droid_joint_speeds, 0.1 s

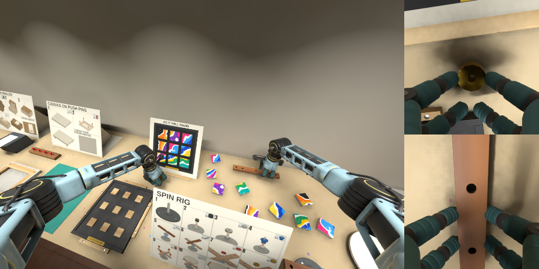R joints 55 42 -72 60 -109 71 -150, 540 -345 31, 0 0 -100, 97 -23 0, 23, tips 19 -19 130, 19 20 130, -19 20 131, -19 -19 130. L joints 55 44 -81 83 -114 72 -72, 488 237 32, 0 0 -100, -40 -92 0, 25, tips 18 21 131, 19 -21 131, -19 -11 129, -19 10 128. Torso joints 792. Base. Head 0 43. Camera 138 0 697, 73 0 -68, 0 -100 0

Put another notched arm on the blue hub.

[0.20, 0.26, 0.10, 0.68, 0.02, 0.46, 1.00, 0.92, 0.000, 0.000, 0.000, 0.000, 0.000, 0.000, 0.000, 0.000, 0.000, 0.000, 0.000, 0.000, 0.31, 0.18, 0.17, 0.39, 0.21, 0.47, 0.19, 0.91, 0.000, 0.000, 0.000, 0.000, 0.000, 0.000, 0.000, 0.000, 0.000, 0.000, 0.000, 0.000, 0.000, 0.000, 0.000, 0.00, 0.00, 0.00]
